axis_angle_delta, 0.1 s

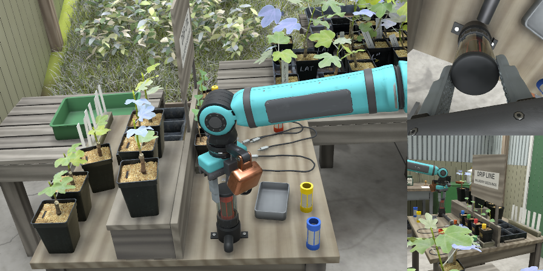R 734 7 144, 0 0 -100, -70 -72 0, 50. Camera 513 933 893, 23 -82 -52, -97 -22 -9

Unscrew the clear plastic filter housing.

position: 0.0 0.0 -0.1; rotation: 0.00 0.00 1.00 26.5; gripper: 4.0
